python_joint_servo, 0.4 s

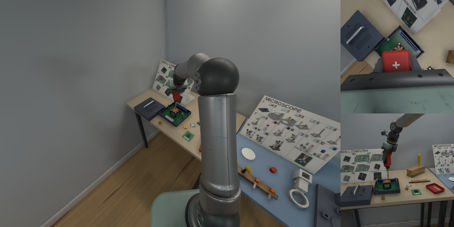R joints -3 30 1 89 -1 35 1, 694 47 242, 43 3 -90, 7 -100 0, 42. Torso joints 587. Head -5 46. Camera 14 143 740, 69 -6 -72, -8 -100 0
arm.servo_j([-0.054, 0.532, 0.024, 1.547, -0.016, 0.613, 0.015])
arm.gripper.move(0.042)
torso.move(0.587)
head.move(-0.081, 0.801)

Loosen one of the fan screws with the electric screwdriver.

arm.servo_j([-0.068, 0.507, 0.014, 1.631, -0.027, 0.551, 0.028])
arm.gripper.move(0.032)
